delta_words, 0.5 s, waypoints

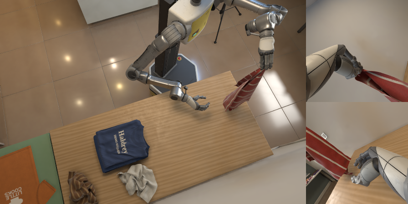R 386 1523 541, 90 31 32, 33 0 -94, 34, tips 15 26 134, 25 76 135, 6 76 135, -11 76 131. L 576 1033 552, 24 71 -67, 34 58 74, 0, tips 18 -45 133, 27 -51 135, 5 -54 136, -11 -52 132. Base. Camera 2459, 0 94 33, 100 0 0

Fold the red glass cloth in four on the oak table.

R right 0 close 1t500500500 L right 0t501483493i495511495m501507496r500499500 B500500500
